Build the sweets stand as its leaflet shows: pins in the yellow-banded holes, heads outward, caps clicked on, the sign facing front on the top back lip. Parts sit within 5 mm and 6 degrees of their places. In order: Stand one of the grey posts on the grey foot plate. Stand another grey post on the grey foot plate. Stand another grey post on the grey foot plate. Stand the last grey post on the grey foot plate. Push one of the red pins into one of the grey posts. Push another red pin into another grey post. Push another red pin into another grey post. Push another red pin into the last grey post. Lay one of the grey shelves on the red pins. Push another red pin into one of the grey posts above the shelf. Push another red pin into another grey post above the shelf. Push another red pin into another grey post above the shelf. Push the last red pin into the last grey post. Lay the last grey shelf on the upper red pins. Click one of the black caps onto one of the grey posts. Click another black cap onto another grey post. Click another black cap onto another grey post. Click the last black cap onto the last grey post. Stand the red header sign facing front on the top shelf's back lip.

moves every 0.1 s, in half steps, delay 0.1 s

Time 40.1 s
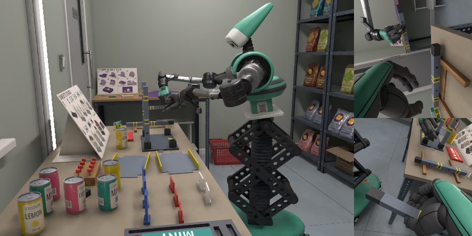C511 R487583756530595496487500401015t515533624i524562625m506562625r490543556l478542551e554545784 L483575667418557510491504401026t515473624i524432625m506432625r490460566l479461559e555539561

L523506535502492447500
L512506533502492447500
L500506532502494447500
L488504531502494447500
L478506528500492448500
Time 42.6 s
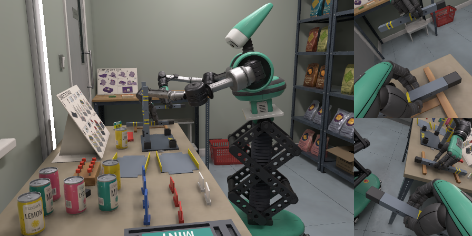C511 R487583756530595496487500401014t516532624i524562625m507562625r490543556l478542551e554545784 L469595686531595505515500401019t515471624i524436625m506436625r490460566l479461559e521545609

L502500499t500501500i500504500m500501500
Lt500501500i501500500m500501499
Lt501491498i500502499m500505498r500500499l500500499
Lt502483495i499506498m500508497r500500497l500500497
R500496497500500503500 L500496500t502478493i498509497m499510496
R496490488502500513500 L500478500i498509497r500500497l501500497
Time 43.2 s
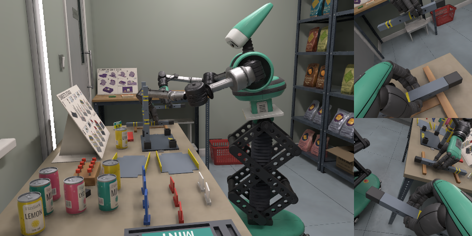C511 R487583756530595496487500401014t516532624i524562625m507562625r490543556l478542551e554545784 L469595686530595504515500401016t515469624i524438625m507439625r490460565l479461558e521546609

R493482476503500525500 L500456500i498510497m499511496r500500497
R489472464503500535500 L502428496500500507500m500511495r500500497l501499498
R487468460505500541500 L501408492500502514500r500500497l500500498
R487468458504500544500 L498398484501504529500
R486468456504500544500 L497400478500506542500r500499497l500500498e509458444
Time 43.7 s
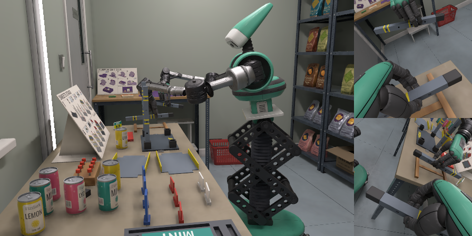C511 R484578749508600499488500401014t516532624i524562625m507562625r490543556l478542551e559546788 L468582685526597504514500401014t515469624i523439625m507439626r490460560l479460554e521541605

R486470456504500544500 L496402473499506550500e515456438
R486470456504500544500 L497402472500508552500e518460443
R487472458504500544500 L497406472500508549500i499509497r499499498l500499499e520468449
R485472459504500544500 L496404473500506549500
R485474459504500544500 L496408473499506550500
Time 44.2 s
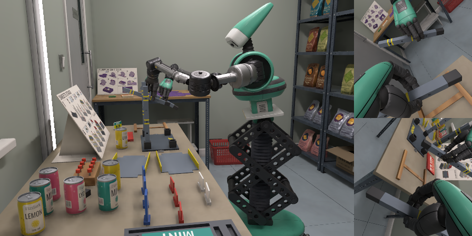C511 R478571738469595504488500401014t516532624i524562625m507562625r490543556l478542551e566547792 L465557678484599504507505400014t515469624i523439625m507439625r490459557l479460552e525531591

R483474458505500545500 L496406473499508550500r500498499l500499499
R483474458505500545500 L497408472499508550500
R484474457504500544500 L495408472502506550500
R484474457504500544500 L495410472502506550500e526480464
R484476457504500544500 L495410472499508550500e526480467
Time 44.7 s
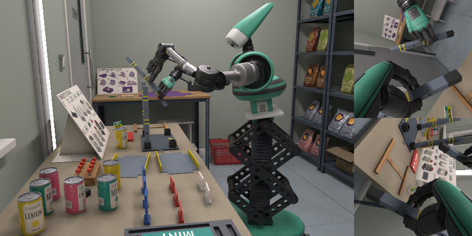C511 R472563728434575509487501401014t517532624i524562625m507562625r490543556l478542551e569549793 L462532671442581506498506400014t515469624i524439625m507439625r490457556l478459551e530525580

R483476458504500544500 L495410472499508550500e525486470
R483476458504500544500 L493412473499506550500e523490474
R485478462505500541500e498522487 L491418474499506547500
R486480466504500537500 L493424476501506543500
R488484477503500528500 L494438482500504534500
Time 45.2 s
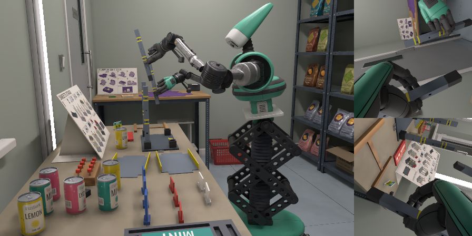C511 R466556717411544511487500401014t517532624i524562625m507562625r490543556l478542551e569555790 L459508664413548510490503401014t516469624i524439625m507439625r490457556l478459551e537522573

R494490482501500519500t501519494 L498458487499502523500
R496492491503500510500 L498478494499502513500
hold
hold
hold
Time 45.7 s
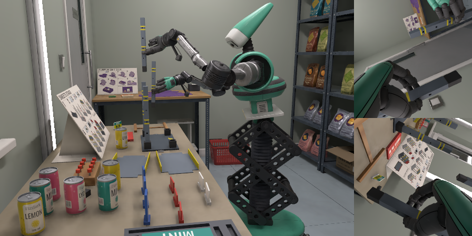C511 R464553713405530512487500401015t517532625i524562625m507561624r490543556l478542551e569559787 L458498662406531513487501401014t516469624i524439625m507439625r490457556l478459551e539521571

Lt500480493m499510496
hold
Rt500520493 B499502502
B495508507
B489516515
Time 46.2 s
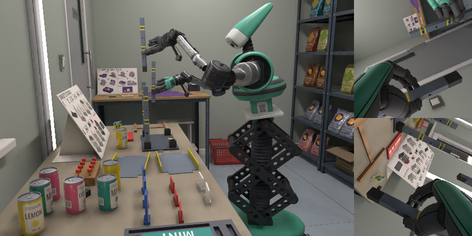C511 R464553712405530512488500401015t517532625i524562625m507561624r490543556l478542551e569559787 L458498661406531513487501401014t515469624i524439625m507439626r490457556l478459551e539521570

B483524523
L508494487 B478531530
B475537534
B473540538
B471541539
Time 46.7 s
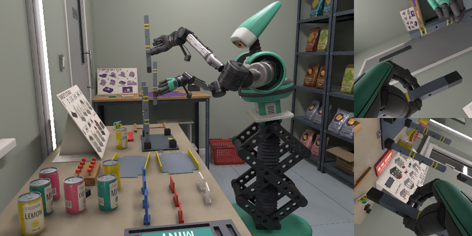C511 R469553685405530504496500400015t517532625i524562625m507561624r490543556l478542551e567559769 L467498634405531504496501400014t515469624i524439625m507439626r490457556l478459551e556521551

B471541539
R504498502 B473539537
B476534534
B480528528
B485522521
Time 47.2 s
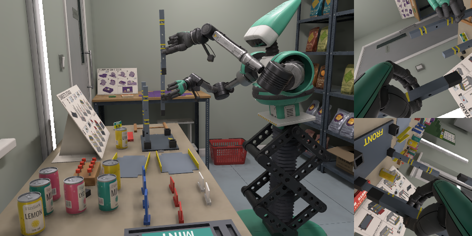C511 R482553644405530491510501401015t516532625i524562625m507561624r490543556l478542551e567559741 L488498592405531492509501400014t515469624i524439625m507439626r490457556l478459551e587521523

B491514513
hold
Rm498490496
hold
hold
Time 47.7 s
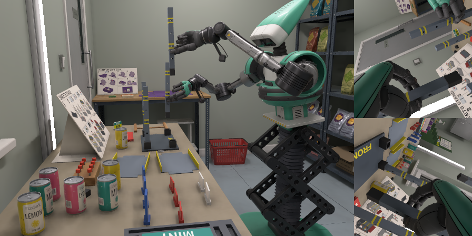C511 R487553632406530487514501401015t516532625i524562625m507561624r490543556l478542551e568559732 L495498581406531488513501401014t515469624i524439625m507439626r490457556l478459551e597521515

hold
hold
hold
hold
R500504503 L500504503
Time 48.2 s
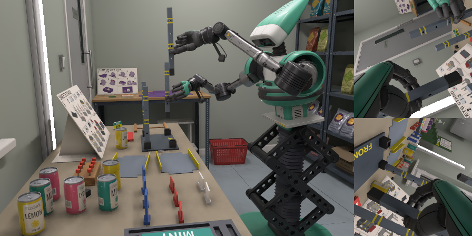C511 R487553632406530487514501401014t516532624i524562625m505561625r490543556l478542551e568559732 L495498581406531487513501401014t515469624i524439625m507439626r490457556l478459551e597521515

R499528506 L501530502
R499554508 L501562502
R499560508 L500590503
R499548508498500501500 L500600503
R499526506 L500606503
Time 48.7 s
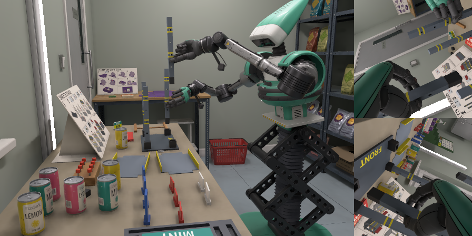C511 R486562634406530487514501401014t516532624i524562625m505561625r490543556l478542551e571561733 L494509581406531487514501401014t515469624i524439625m507439626r490457556l478459551e600525513

R501508502t499520493m500491496 L500606503
L500606503
L500606503
L500606503
L500604503
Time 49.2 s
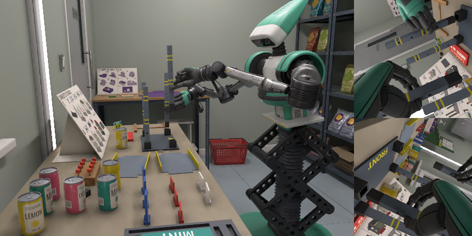C511 R486566634405530486514500401015t515532624i524562625m506561625r490543556l478542551e573562734 L494538582406531488513501401014t515469624i524439625m507439626r490457556l478459551e606534512

L500598503
L500590503
L500572503
L501550502
L501524502502500499500
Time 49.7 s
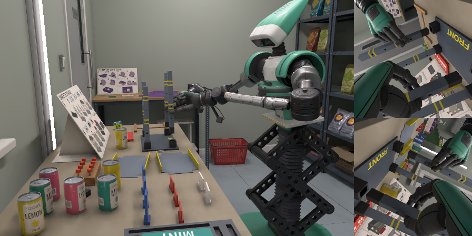C511 R486566634405530486514500401015t515532624i524562625m506561625r490543556l478542551e573562733 L494562583406531488513501401014t515469624i524439625m507439626r490457556l478459551e608544514

hold
hold
R500506500503502498500 L504504495498500501500
R500512497505504497500 L506510491497502502500
R500512497506502498500 L506514491
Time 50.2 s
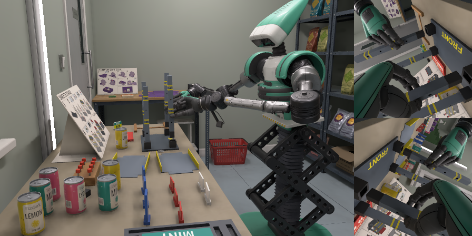C511 R486567634406530487514501401015t515532624i524562625m506561625r490543556l478542551e572563733 L494566583406531488513501401014t515469624i524439625m507439626r490457556l478459551e609546514

R500510497 L503512493
R500508500 L500510497
R500508500 L502508499
R501506502 L500506500
hold
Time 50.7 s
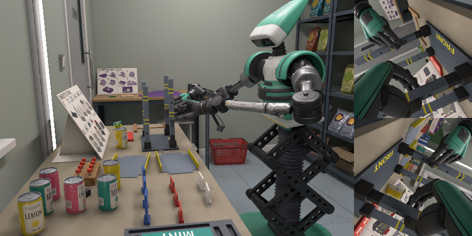C511 R486570634406531489513503401015t515532624i524562625m506561625r490543556l478542551e572564732 L494569581406531488512500401014t515469624i524439625m507439626r490457556l478459551e610546514

Li499508497m499511495
hold
R500500500 L503500500
R500510500500502500500 L503510500
R502520499 L502520499500500503500
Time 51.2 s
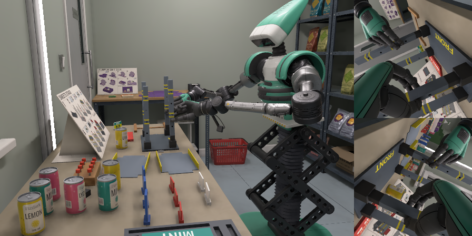C511 R486570634406531489513503401015t515532624i524562625m506561625r490543556l478542551e572564732 L494570581406531488512500401014t515469624i524439625m506439626r490457556l478459551e610546514

R502522499t501520493 L500524500
R500520500t501515495i499492497m500493497 L500520500t501485495i499506498m499508496
R501516502499500498500t500505499i500497499m500497499 L500516500t500495499i500502500m500503499
R501512502t500499500i500501500m500501500 L500512500t500501500i500499500m500499500
Rt500499500i500502500 L501506502t500501500i500499500m500499500
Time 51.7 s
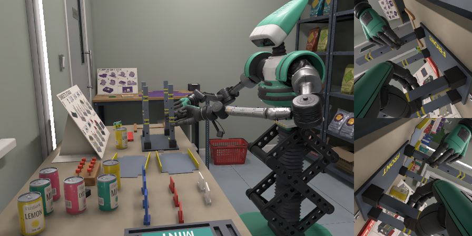C511 R486576634406532489512503401015t515531625i524562625m506562625r490543556l478542551e574566731 L494575581405530488512500401015t515469624i524438625m506438626r490457556l478459551e611550515

R502502499t500499500i500502500m500502500 Lt500501500i500498500m500498500
Rt500498500i500502500m500502500 Lt500502500i500498500m500498500
R500500500t500494499i500505500m500506500r500499501l500499501 Lt500505500i500495500m500493500r500501501l500501501
Rt500493499i500506500m500507500r500499502l500498504 L500500500t500507500i500493500m500492500r500501502
Rt500495500i500505500r500498506l500499503 Lt500505500r500502506l501502505
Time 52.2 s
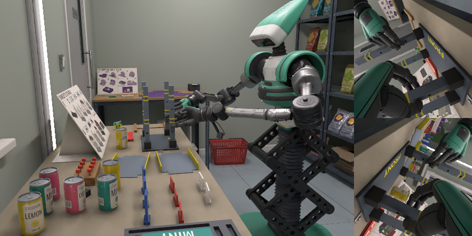C511 R486577634406532489512503401023t515527625i524566625m506566625r490543556l478541551e574567731 L494576581405529488512500401023t515473624i524435625m506434626r490457556l478459551e611550515

Rr500499504l501499505 Lr500501504l501501504
hold
Rr500498503l501499504 Lr500502503l500500502
Rr500498503l500500502 Lr500502503
Rr500499503l500500502 Lm500501499r500501503l500500502
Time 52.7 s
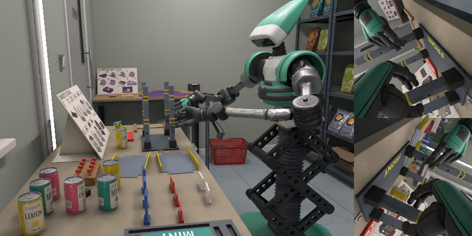C511 R486576634406532489512503401033t515522625i524571625m506571625r490540562l479539558e574566731 L494576581405529488512500401034t515478624i524429625m506428626r490460562l478461556e611550515

R516494501 L513494501r500500502
R538486505r500501501 L534488503l501500502
R559474510497502500500r500501501 L553482506r500499501
R572460515496506498500 L564478511r500499501
R553440523491516487500 L545464522507492493500t500495500i500505500m500504500l500500501
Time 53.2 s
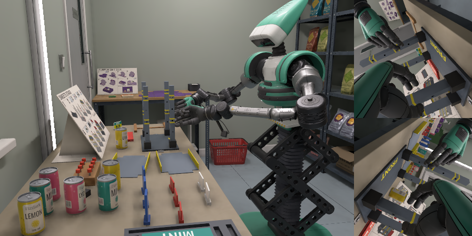C511 R493574635406532489512502401033t515522625i524571625m506571625r490540565l479539560e578567734 L500574582405530488512500401033t515478624i524429625m506429625r490460565l479461559e616550514

R518418532484528477500 L511446536516482481500
R492406537479536471500 L479434547522476472500t500495500m500504500
R483402539477538467500 L465432547524474468500i499501500m500501500e409522538
R485402538475538469500 L460432548524474468500t501490498i499505499m500504499r500500498l500500498e397516549
R486400539475538469500 L462432547524472468500t500497499i500502500m500501500r499500500l501500500
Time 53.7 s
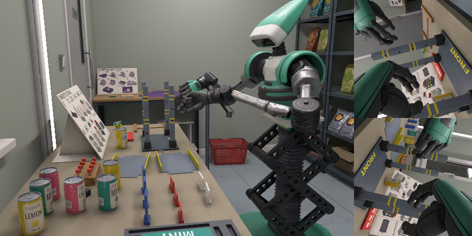C511 R498554643414550506486487402033t515522625i524571625m506571625r490540566l479539560e575566733 L503561591414548480528510405023t515472624i524434625m506434625r490460566l479461560e607553518

R485400540478540469500 L462432547525472470500t501491498i500505499m500505499r500500498l500500499
R483402542478540469500 L460434548525472470500t500505501i500498501m500499501r500500501l500500501
R482402540478540469500 L459434546524474468500
R483402542475538469500 L459434546524474468500
R485402540476538470500 L461434545525472470500
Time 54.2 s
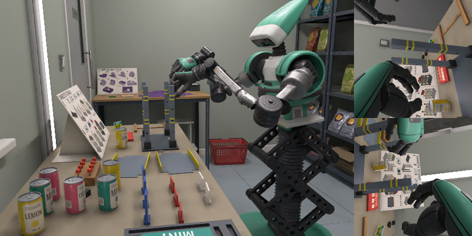C511 R495529654436574519448476418033t515522625i524571625m506571625r490540566l479539560e558557721 L493545603438574475555518418018t515469624i523436626m506435625r490460565l478461559e580552536

R486402542478538469500 L461434545525472470500
R486402542478538469500e460396479 L460434543524474471500
R483404542478538469500e475380503 L458434545524474471500
R483404544478540469500e489372515 L458434545524474471500
R484402546476540470500e500376510 L460436543524472471500
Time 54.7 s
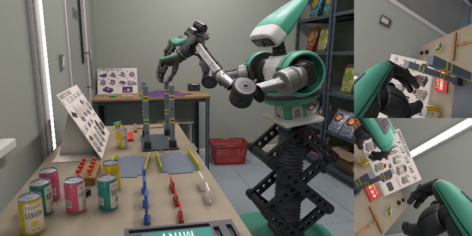C511 R492504665467593517418481447033t515522625i524571625m506571625r490540566l479539560e547532713 L483529615468593481578514439021t515472624i523435626m506435625r490460566l478461559e562536558

R485404545477538472500e510378503 L461440542524474471500
R485408540477536472500e519380499 L463442538520476473500e494396578
R488422535481530477500e522400497 L470454531517480478500e505404563
R491442529486522483500e521426492 L475468520514484485500e512420548
R493464515491514491500e515454494 L483478510510490493500
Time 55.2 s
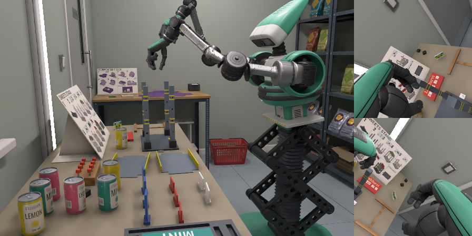C511 R489481676497600504402498479033t515522625i524571625m506571625r490540566l479539560e549501714 L475514626497600496591501459021t515472624i523435626m506435625r490460566l478461559e558511579

R496486505
L499498498
hold
hold
hold
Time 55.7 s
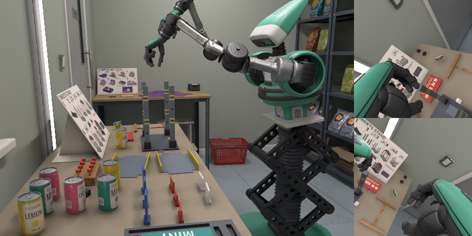C511 R489477678501600500401501485033t515522625i524571625m506571625r490540566l479539560e551495713 L473511628500600500593500463022t515472624i523435626m506435625r490460566l478461559e560505583

hold
B502501502
B505502504
B509502507
B512503510
B516504513
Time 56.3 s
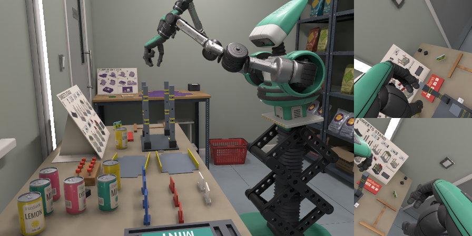C511 R487476675500600500401500484033t515522625i524571625m506571625r490540566l479539560e549495711 L472511625500600500593500464022t515472624i523435626m506435625r490460566l478461559e559505582

B519506515
B522506517
B525507520
L499500498 B527508522
B530509524
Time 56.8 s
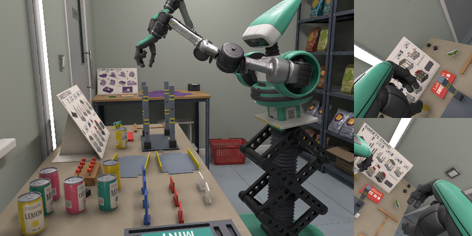C511 R475477662501600500402501479033t515522625i524571625m506571625r490540566l479539560e535495701 L463511611500600500595500470022t515472624i523435626m506435625r490460566l478461559e552505573

B532509526
B534510528
B535511529
B537511530
B538511531
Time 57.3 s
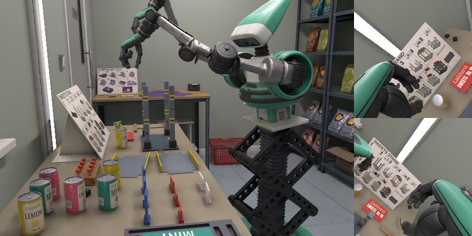C511 R457477639501600500405501469033t515522625i524571625m506571625r490540566l479539560e513495683 L450511587500600500598500479022t515472624i523435626m506435625r490460566l478461559e543505557

B539512532
B540512532
B540512532
B539512532
B539512531
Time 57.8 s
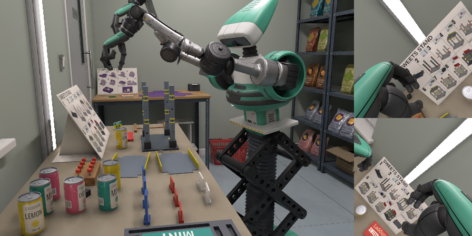C511 R439477608501600500409501458033t515522625i524571625m506571625r490540566l479539560e489495659 L438511556500600500600500491022t515472624i523435626m506435625r490460566l478461559e533505537

B538511530
B537511530
B535510529
B534510527
B532509526
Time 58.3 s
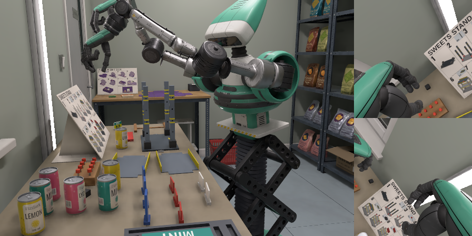C511 R424477577501600500414501449033t515522625i524571625m506571625r490540566l479539560e469495634 L429512525500600500600500502022t515472624i523435626m506435625r490460566l478461559e527505517

B530509524
B527508522
B524507520
B521506518
B518505515
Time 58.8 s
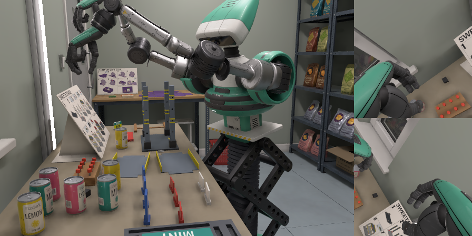C511 R416477552501600500419501441033t515522625i524571625m506571625r490540566l479539560e456495613 L425512501500600500599500510022t515472624i523435626m506435625r490460566l478461559e523505502

B515504512
B512503509
B509502506
B505501504
hold
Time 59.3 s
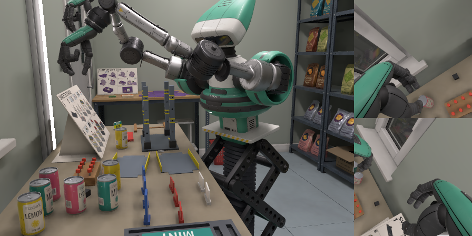C511 R413477540501600500421501438033t515522625i524571625m506571625r490540566l479539560e450495602 L424512489500600500599500514022t515472624i523435626m506435625r490460566l478461559e521505494

hold
hold
hold
hold
L500532497e507522475
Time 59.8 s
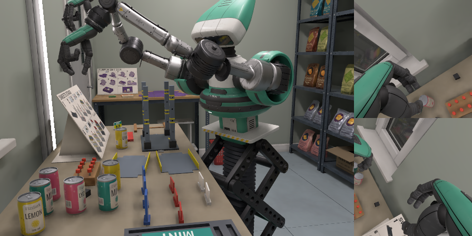C511 R413477540501600500422501438033t515522625i524571625m506571625r490540566l479539560e449495601 L424511489500600500599500515022t515472624i523435626m506435625r490460566l478461559e521505494

L505564497e515554455
L507592495e518574450
L507600495
L508606497
L508606497
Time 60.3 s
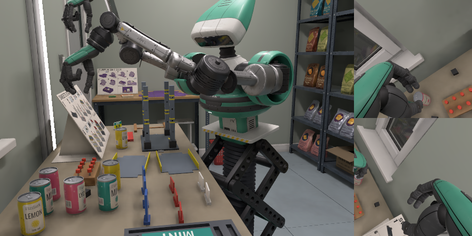C511 R413477539501600500422501438033t515522625i524571625m506571625r490540566l479539560e449495601 L425528488500600499599500515022t515472624i523435626m506435625r490460566l478461559e525518484

L508606497
L507606495
L507606495
L507606495e523552488
L505600497
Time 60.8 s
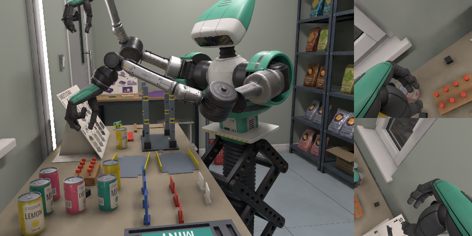C511 R413477540501600500422501438033t515522625i524571625m506571625r490540566l479539560e449495601 L427557487500600500599500515022t515472624i523435626m506435625r490460566l478461559e530536479

L505590497
L506572498
L504550499
L502524499
hold
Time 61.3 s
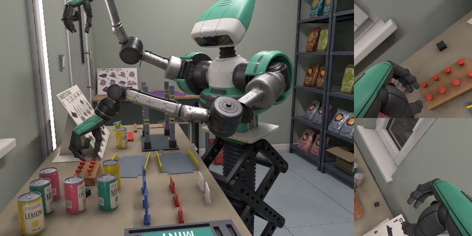C511 R413477540501600500422501438033t515522625i524571625m506571625r490540566l479539560e449495601 L428578486500600500599500514022t515472624i523435626m506435625r490460566l478461559e535547478

hold
hold
L500520507t500499500i500501500m500501500
L501538512
L500544510
L501534504t500498500i500504500m500503500
